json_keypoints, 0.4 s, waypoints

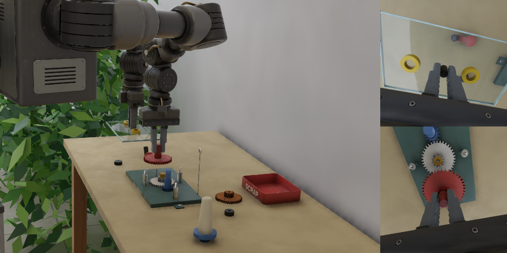R 447 63 105, 0 0 -100, -97 25 0, 15. L 499 313 109, 0 0 -100, -25 -97 0, 13. Base. Camera -437 -1348 627, 56 79 -26, 82 -56 5
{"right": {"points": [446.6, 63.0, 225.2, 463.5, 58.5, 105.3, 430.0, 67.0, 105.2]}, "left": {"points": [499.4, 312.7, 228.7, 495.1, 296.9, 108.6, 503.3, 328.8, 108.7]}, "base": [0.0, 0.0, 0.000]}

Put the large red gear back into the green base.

{"right": {"points": [445.2, 62.7, 221.3, 455.2, 60.3, 101.3, 435.7, 64.8, 101.2]}, "left": {"points": [498.9, 312.8, 229.4, 496.3, 303.1, 109.4, 501.3, 322.6, 109.4]}, "base": [-0.1, 0.0, 0.000]}
